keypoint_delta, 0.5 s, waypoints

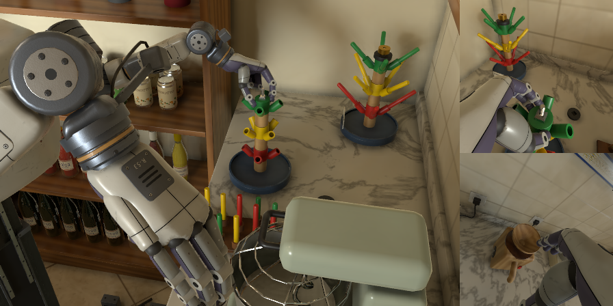R -57 414 334, 0 100 0, 82 0 -58, 96, tips 15 -12 123, 21 106 124, 4 106 125, -13 107 122, -28 104 102. L 76 713 1098, 29 78 -55, -88 0 -47, 34, tips 15 -22 124, 24 -71 125, 6 -71 125, -10 -42 56, -22 -42 51. Base. Camera 969, -1 63 78, 100 1 0

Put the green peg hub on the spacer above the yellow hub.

R500500500 L489470521484500492515500509t500508500i500491500m500491500r500500503l501502503 B500500500
